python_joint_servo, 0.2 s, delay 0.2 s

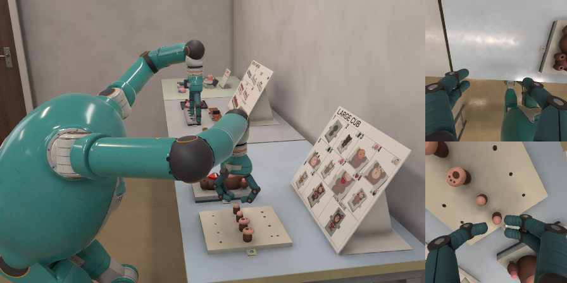R joints 116 65 -76 110 98 -88 -79, 486 -135 52, 1 1 -100, -87 49 0, 25, tips 0 -22 129, 12 20 130, -12 20 130. L joints 135 100 -76 124 -61 101 -28, 386 293 194, 0 0 -100, 9 -100 0, 94, tips 0 56 146, 12 -55 147, -12 -55 147. Torso joints 347. Base. Camera 371 -1196 596, 4 95 -32, 100 -5 -2
right.servo_j([2.031, 1.133, -1.319, 1.928, 1.702, -1.529, -1.375])
right.gripper.move(0.025)
right.move_thumb(0.000, -0.022, 0.129)
right.move_index(0.012, 0.020, 0.130)
right.move_middle(-0.012, 0.020, 0.130)
left.servo_j([2.350, 1.750, -1.319, 2.164, -1.073, 1.764, -0.494])
left.gripper.move(0.094)
left.move_thumb(0.000, 0.056, 0.146)
left.move_index(0.012, -0.055, 0.147)
left.move_middle(-0.012, -0.055, 0.147)
torso.move(0.347)
base.move(0.000, 0.000, 0.000)

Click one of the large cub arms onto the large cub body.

right.servo_j([2.017, 1.127, -1.326, 1.932, 1.684, -1.517, -1.368])
right.move_thumb(0.000, -0.021, 0.129)
right.move_middle(-0.012, 0.021, 0.130)
left.move_thumb(0.000, 0.057, 0.146)
